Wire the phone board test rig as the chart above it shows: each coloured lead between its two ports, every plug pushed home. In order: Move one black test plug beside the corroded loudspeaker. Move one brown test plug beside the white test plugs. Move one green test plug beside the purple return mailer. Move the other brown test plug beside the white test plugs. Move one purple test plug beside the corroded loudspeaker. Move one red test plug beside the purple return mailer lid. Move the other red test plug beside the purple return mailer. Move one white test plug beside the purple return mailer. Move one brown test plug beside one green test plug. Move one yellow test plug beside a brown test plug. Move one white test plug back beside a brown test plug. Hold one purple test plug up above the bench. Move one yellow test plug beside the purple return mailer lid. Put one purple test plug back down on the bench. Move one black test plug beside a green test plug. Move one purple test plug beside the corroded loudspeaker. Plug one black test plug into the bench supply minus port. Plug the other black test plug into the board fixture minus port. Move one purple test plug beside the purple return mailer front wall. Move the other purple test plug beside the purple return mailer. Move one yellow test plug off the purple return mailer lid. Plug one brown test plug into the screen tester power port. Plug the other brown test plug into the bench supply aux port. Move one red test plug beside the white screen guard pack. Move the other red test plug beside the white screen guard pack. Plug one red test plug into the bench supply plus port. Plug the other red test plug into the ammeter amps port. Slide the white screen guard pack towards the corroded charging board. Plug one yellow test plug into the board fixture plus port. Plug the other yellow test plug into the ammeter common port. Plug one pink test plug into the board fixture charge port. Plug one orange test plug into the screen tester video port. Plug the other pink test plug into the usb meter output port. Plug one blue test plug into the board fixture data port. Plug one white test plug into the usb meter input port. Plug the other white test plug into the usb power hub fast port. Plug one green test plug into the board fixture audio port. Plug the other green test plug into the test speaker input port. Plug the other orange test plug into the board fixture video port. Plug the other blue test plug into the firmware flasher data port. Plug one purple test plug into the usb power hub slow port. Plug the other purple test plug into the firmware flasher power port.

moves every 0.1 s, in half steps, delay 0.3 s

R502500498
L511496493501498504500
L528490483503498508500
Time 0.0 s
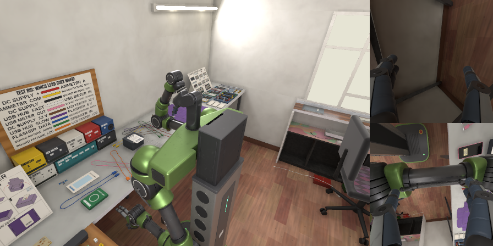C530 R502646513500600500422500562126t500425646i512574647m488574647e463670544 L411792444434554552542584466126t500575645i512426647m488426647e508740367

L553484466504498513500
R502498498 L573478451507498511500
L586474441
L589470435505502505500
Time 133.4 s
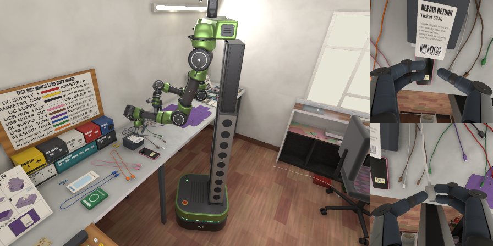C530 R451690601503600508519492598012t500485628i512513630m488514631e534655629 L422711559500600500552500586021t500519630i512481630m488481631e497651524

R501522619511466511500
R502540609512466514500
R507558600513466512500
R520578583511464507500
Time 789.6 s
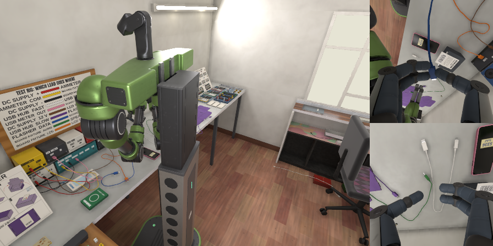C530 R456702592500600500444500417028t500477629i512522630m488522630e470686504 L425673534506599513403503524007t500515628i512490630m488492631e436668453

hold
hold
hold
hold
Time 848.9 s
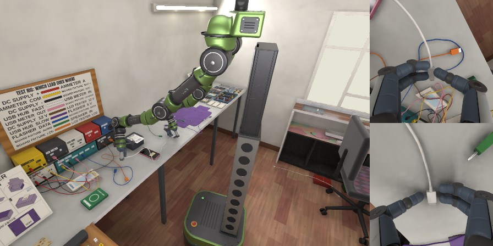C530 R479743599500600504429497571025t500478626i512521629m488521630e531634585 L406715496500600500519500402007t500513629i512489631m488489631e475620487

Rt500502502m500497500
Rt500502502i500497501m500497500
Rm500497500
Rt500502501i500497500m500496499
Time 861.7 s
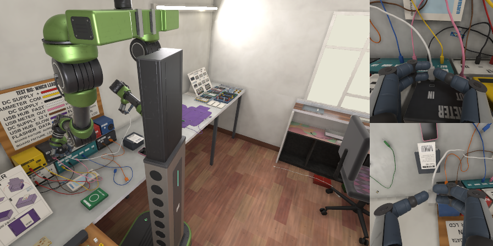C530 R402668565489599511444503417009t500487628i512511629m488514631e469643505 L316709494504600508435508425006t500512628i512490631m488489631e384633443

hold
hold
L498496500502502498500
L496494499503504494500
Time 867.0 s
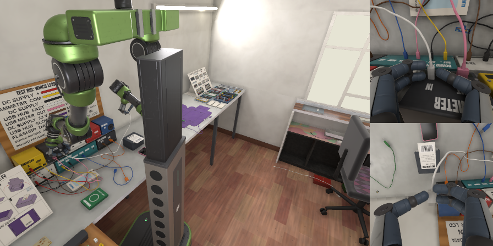C530 R402668565489599511444503417009t500487628i512511629m488514631e468644505 L312709497513598515434520427018t500518629i512482630m488482631e378630444

Lt500504501
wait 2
R493502491 L499494494
R479510477500502500500 L505490491
R457522458 L516480484t500502501
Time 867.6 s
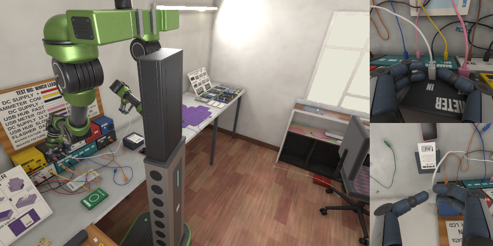C530 R402668565489599511444503417009t500487628i512511629m488514631e469643505 L313709497513598515435520427022t500520629i512481630m488481630e379630444

R435534439496496499500 L531466478
R419544423494492501500 L545448463t500498500
R407550411492488503500 L555432449500498502500t500497499
R396554402489486505500 L558418429497494508500
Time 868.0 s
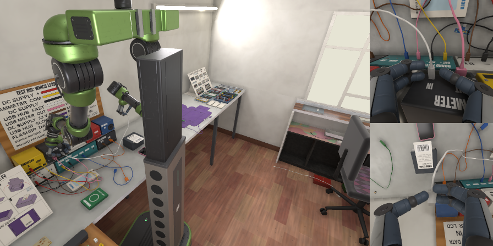C530 R399669563489599511444503417009t500487628i512511629m488514631e468644506 L313707496513598515434519427025t500523630i512481630m488481630e380632443

R388556397489484505500 L552410406496486514500
R383558394489486505500 L543404389493480519500
R381560394489488505500 L538402378493476521500
R379560392490490503500 L534404377493476523500
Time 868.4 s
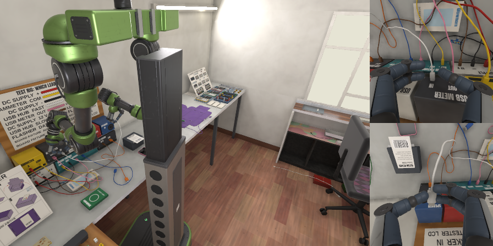C530 R382678548488599506449499414009t500487628i512511629m488514631e463645511 L322696488510598514435517426022t500520629i512481630m488481630e389638435

R379558390490492499500 L531410383491478521500
R381558390490494497500 L527422399491482519500
R385556390491496495500 L522440422492486515500
R392556399491498493500 L515460447495490509500
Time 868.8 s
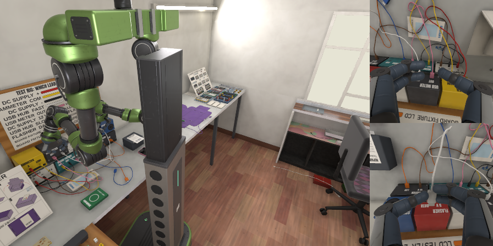C530 R362688531486599500455494411009t500487628i512511629m488514631e450645514 L327680469496599512443508418022t500520629i512481630m488481630e401643422

R400556413493500493500 L508478471
R411554440495500493500
R423550468497502494500
R436544494
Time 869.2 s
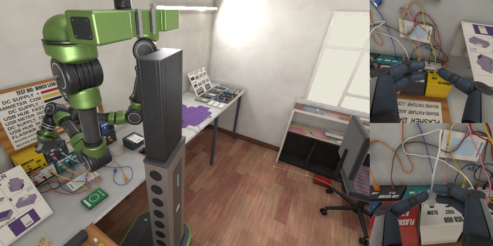C530 R344698513490599496456492410009t500487628i512511629m488514631e430642511 L330671456487599508449500414022t500520629i512481630m488481630e409645416

R448538511
R464528515500502500500
R478516511
hold
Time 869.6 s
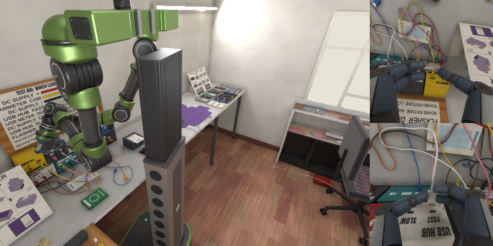C530 R331706508494600495456493411009t500487628i512511629m488514631e413636508 L330670455487599508450500414022t500520629i512481630m488481630e409645415

R500502502
hold
hold
hold
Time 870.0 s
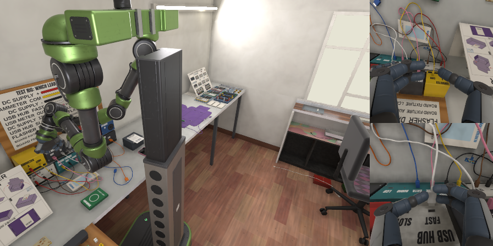C530 R327709510494600495455493411009t500487628i512511629m488514631e406633508 L330670455487599507450500414022t500520629i512481630m488481630e409645415

hold
R502498500
hold
L504498502
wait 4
R498494502498500498500
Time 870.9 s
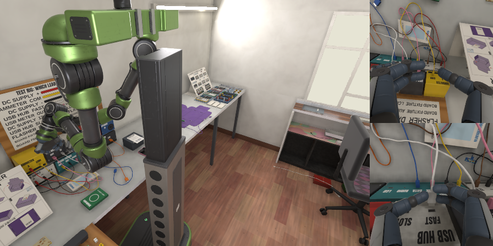C530 R327710510494600495455493411009t500487628i512511629m488514631e406633508 L330670456487599507450500414022t500520629i512481630m488481630e409645415

R496490501497498494500
R492490503497498492500
R493492505497498492500
R493496505
R493496505
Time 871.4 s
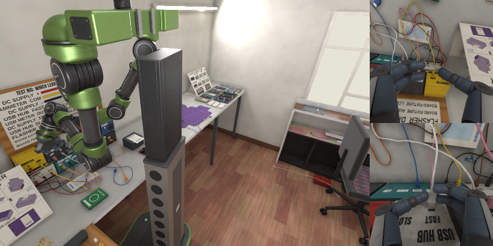C530 R327709510495600494455493411009t500487628i512511629m488514631e405632508 L330670456487599507450500414022t500520629i512481630m488481630e409645415

R493498507
R493498507
hold
R496498503500500500500
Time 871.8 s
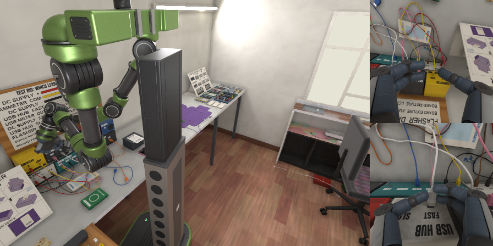C530 R325708510499600493455493411009t500487628i512511629m488514631e402630508 L330670456487599507450500414022t500520629i512481630m488481630e409645415

hold
hold
hold
hold
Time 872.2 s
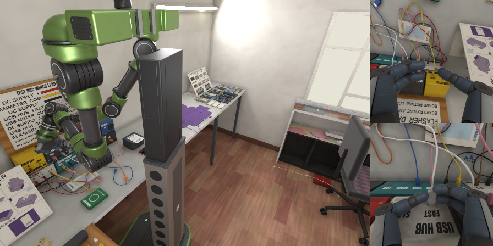C530 R325708511499600493455493411009t500487628i512511629m488514631e400629508 L330670456487599508450500414022t500520629i512481630m488481630e409645415

hold
R500496502496500501500t500507496i500494497m500492496
R499496504494500503500t500508496m500491496
R498496504489500507500
R495496505487500508500
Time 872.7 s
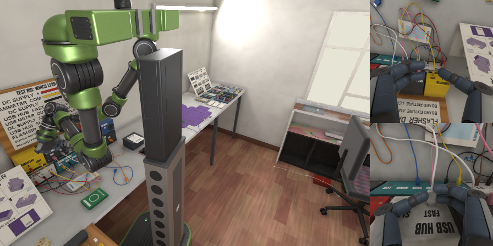C530 R325708511500600493455493411009t500487628i512511629m488514631e400629508 L330670456487599508450500414022t500520629i512481630m488481630e409645415

R493496505489500507500
R493496505496500503500
R491496505506500497500
R491496505515500494500
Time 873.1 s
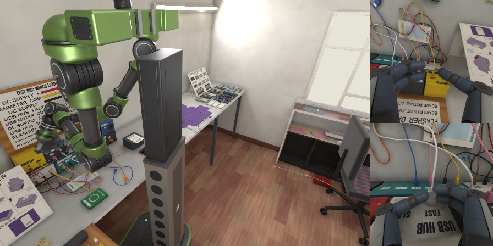C530 R324708511497599488456488411008t500487627i512511629m488514631e402630509 L330670456487599508450500414022t500520629i512481630m488481630e409645415

R489496507511500495500
R487496508504500501500
R484494512
R482494514
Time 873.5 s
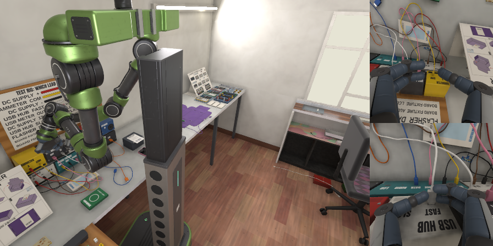C530 R324708512498599489456489411008t500487627i512511629m488514631e401630509 L330670456487599508450500414022t500520629i512481630m488481630e409645415

hold
hold
hold
hold
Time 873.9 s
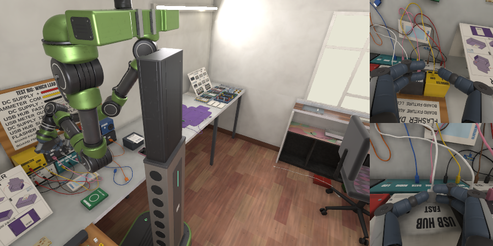C530 R323708512499600490456491411008t500487627i512511629m488514631e399628509 L330670455487599508450500414022t500520629i512481630m488481630e409645415

R494498503
R498500502
R498500500
R498500500498500500500
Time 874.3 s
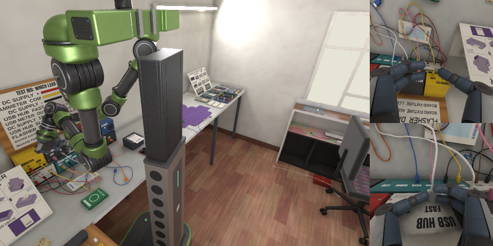C530 R323708512499600491456491411008t500487627i512511629m488514631e399628509 L330670455487599508450500414022t500520629i512481630m488481630e409645415

hold
R498498502
hold
hold
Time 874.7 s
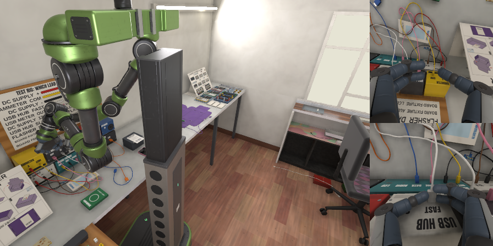C530 R323708512498600490456491411008t500487627i512511629m488514631e399629509 L330670456487599507450500414022t500520629i512481630m488481630e409645415

hold
Rt500504498i500497499m500495498
Rt500501500i500499500m500499500
Rt500498500i500502500m500501500
R498500500t500497500i500503500m500503500
R498500500499500504500t500496500i500505500m500504500
R502498500t500494500i500508500m500506499
R508492497499500506500t500493501i500510501m500504499
R517484492499500506500t500493501i500508501m500502499
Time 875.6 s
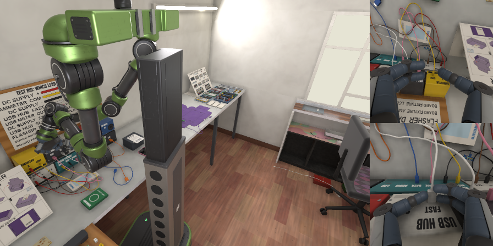C530 R323708512498599490456490411011t500486628i512512629m488516632e399629509 L330670456487599508450500414022t500520629i512481630m488481630e409645415

R532470484499500506500t500494501i500503501
R549458478499500506500t500499501i500500501
R567448482499504508500t500502501
R581448494499508510500
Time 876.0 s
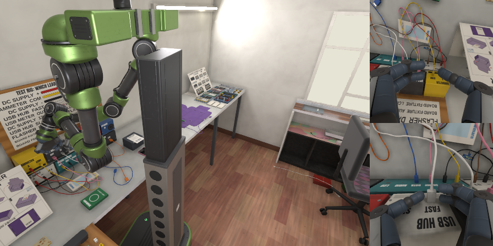C530 R323707512496599490456489411025t500478628i512521630m488521631e403631509 L330670456487599507450500414022t500520629i512481630m488481630e409645415

R604462523502514512500
R623478550504520513500
R640492572506526515500
R649498584508532515500
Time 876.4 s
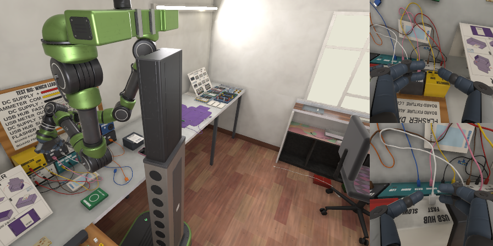C530 R332700509491599490455487412026t500478630i512521631m488521631e415637509 L330670456487599508450500414022t500520629i512481630m488481630e409645415

R652500586510536513500
R649500584513538512500
R639500576513536512500
R624500568511532509500
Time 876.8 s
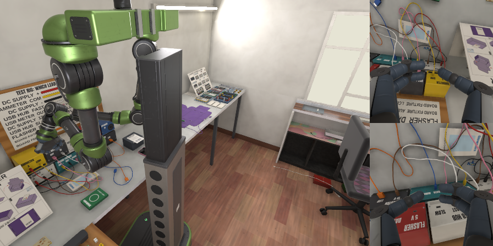C530 R352697519482598494445485418025t500478630i512521631m488521631e439644513 L330670456487599508450500414022t500520629i512481630m488481630e409645415

R600500555509526509500
R574500540507518507500
R545500524505510505500
hold
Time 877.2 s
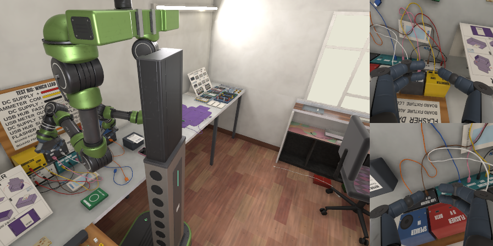C530 R375697532475597504431485429025t500478630i512521631m488521631e463645513 L330670456487599508450500414022t500520629i512481630m488481630e409645415

hold
hold
hold
hold
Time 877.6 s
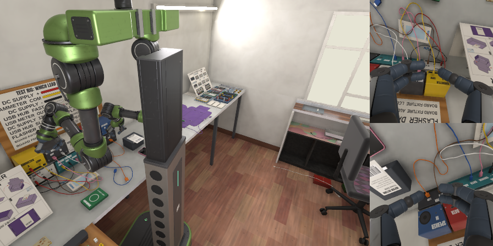C530 R384698538472596509426485435025t500478630i512521631m488521631e473643512 L330670456487599507450500414022t500520629i512481630m488481630e409645415

B493500500
B482499500
B469499500
B457498500
L513494496 B447498500
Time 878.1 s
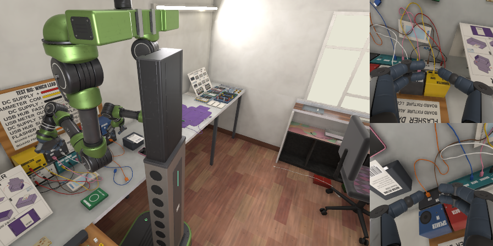C530 R385698538472596510426485435025t500478630i512521631m488521631e474643511 L330671456487599507450500414022t500520629i512481630m488481630e410645415

B440498500
B436498500
B434497500
B436497500
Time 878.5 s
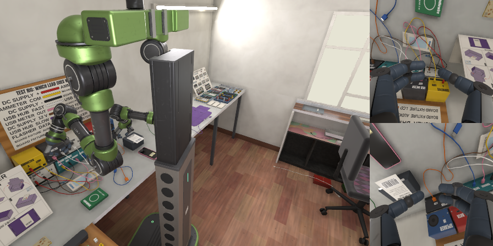C530 R401698533472596510426485435025t500478630i512521631m488521631e491643506 L347670451487599507450500414022t500520629i512481630m488481630e426645410

B440498500
R500500500 B446498500
B455498500
B466499499
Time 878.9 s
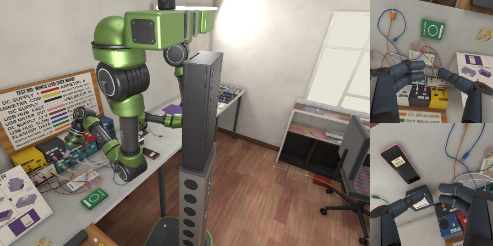C530 R428697524472596510426485435025t500478630i512521631m488521631e516643498 L373670442487599508450500414022t500520629i512481630m488481630e452645402

B479500499
B492499500
B500495501
B502488500
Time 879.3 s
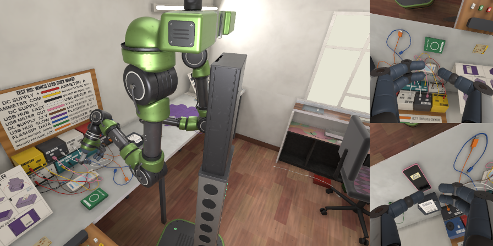C530 R447697518472595510426485435025t500478630i512521631m488521631e535643492 L393670436487599508449500414022t500520629i512481630m488481630e470645396

B501479500
B500470500
B500462500
B500455500
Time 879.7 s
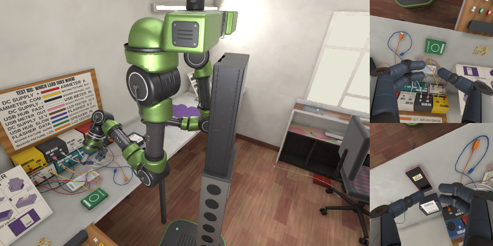C530 R448697518472595510426485435025t500478630i512521631m488521631e537643494 L394670437487599508450500414022t500520629i512481630m488481630e473645398

B501449500
B502444500
B502440500
B502437500
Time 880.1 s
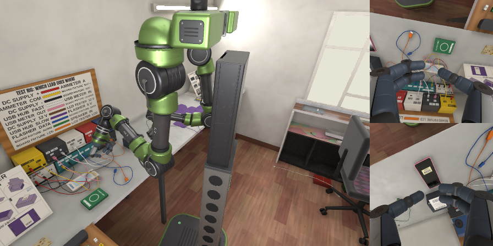C530 R454697534472595510426485435025t500478630i512521631m488521631e542643508 L400670452487599508449500414022t500520629i512481630m488481630e478645412

B502435500
B502433500
B501433500
B501434500
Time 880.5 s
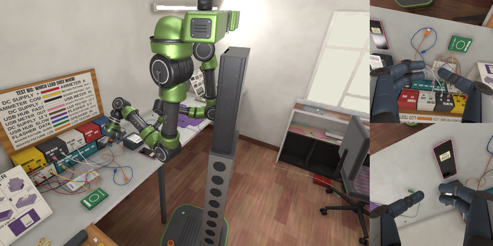C530 R461698558472596510426485435025t500478630i512521631m488521631e550643532 L406671476487599508449500414022t500520629i512481630m488481630e485645436

B502436500
B502439500
B502444500
B501450500
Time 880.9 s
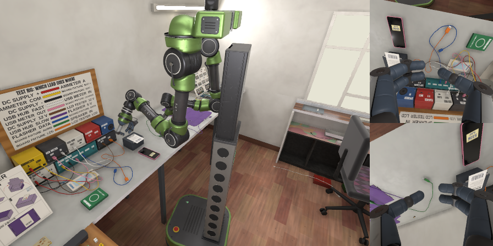C530 R470698585472596510426485435025t500478630i512521631m488521631e559643558 L416670503487599507449500414022t500520629i512481630m488481630e494645462

B501456500
B501463500
B501471500
B500479500
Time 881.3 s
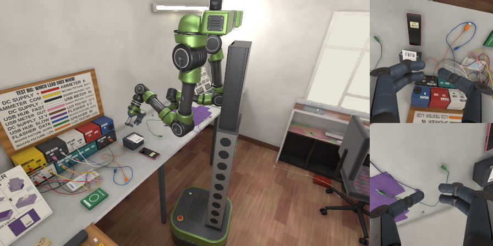C530 R477698606472596509426485435025t500478630i512521631m488521631e566643581 L422670524487599507449500414022t500520629i512481630m488481630e502645485

B500488500
hold
hold
L504506501504488502500
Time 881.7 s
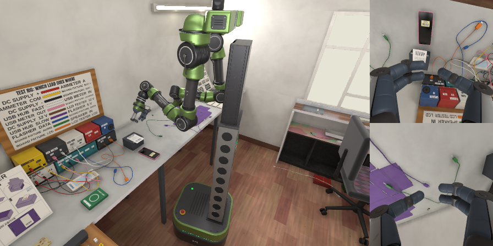C530 R482698620472596509426485435025t500478630i512521631m488521631e570643594 L427670539487599507449500414022t500520629i512481630m488481630e506645497

L509512509507478507500
L515520522511470509500
L517528528515466510500
L516534530519462510500
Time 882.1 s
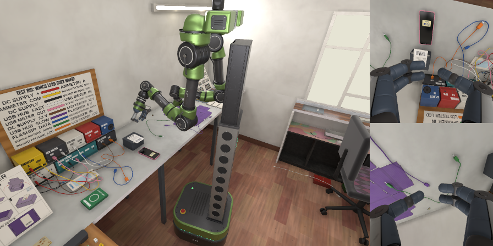C530 R482698621472596510426485435025t500478630i512521631m488521631e570643595 L427671539487599508451500413022t500520629i512481630m488481630e506645498

L511538526525458511500
L511542522529454510500
L511542522533450510500
L515540526535446509500
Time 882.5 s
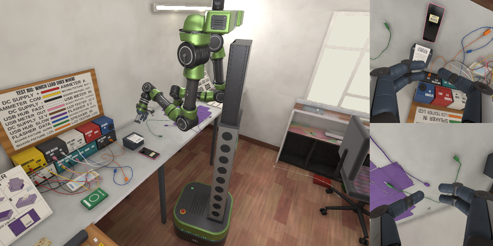C530 R482698621472596510426485435025t500478630i512521631m488521631e570643595 L429674542481598511464503407022t500520629i512481630m488481630e507645498

L518540533540442505500
L523540537542436501500
L525540542543432497500
L527540544541426493500
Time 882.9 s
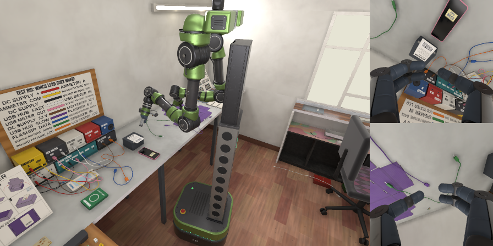C530 R482698621472596510426485435025t500478630i512521631m488521631e570643595 L430681547469593521493520402022t500520629i512481630m488481630e510645495

L528540546538422487500
L528538548535418480500
L528536552531416476500
L527536554526414471500
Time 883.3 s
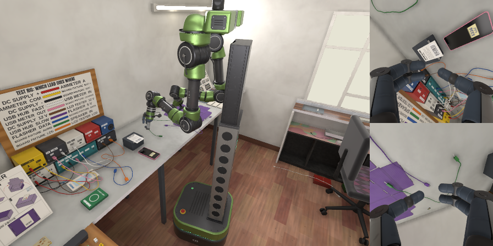C530 R482698621472596510426485435025t500478630i512521631m488521631e570643595 L434688554460587529528541413022t500520629i512481630m488481630e512645494

L525536554518414466500
L523534553511416461500
L522532551503420458500
L520532545497426457500
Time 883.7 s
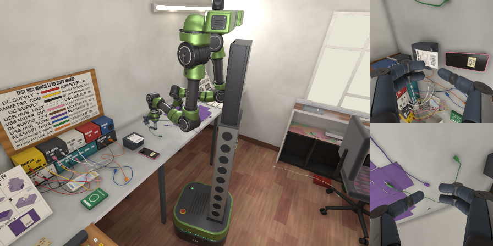C530 R482698621472596510426485435025t500478630i512521631m488521631e570643595 L438695563457587525567549444022t500520629i512481630m488481630e509645496

L521530539491432457500
L524530531487438458500
L525528525485442460500
L523530525486444466500
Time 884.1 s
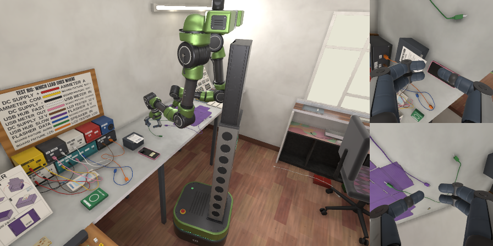C530 R482698621472596510426485435025t500478630i512521631m488521631e570643595 L442701571469594511593533484022t500520629i512481630m488481630e502644505

L519532527489442472500
L516534532492440481500
L515534536496438487500
L517536539499436494500
